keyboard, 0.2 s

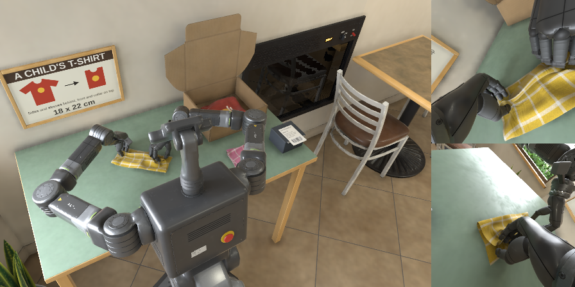R -186 1140 1033, 0 100 1, -88 0 -47, 19, tips 15 30 125, 21 64 126, 4 65 126, -12 65 122, -27 67 110. L -361 1140 1063, 0 100 0, -23 0 -97, 17, tips 15 -31 124, 21 -63 125, 4 -63 125, -13 -64 121, -28 -65 110. Base. Camera 1157, 3 71 70, 100 -4 0

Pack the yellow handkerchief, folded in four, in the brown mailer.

R> d2 w1 z11 thumb 0 -2 0 index 0 4 0 middle 0 2 0 ring 0 1 0 little 0 2 0 L> d1 w3 z11 thumb 0 3 0 index 0 -2 0 middle 0 -2 0 ring 0 -3 0 little 0 -2 0
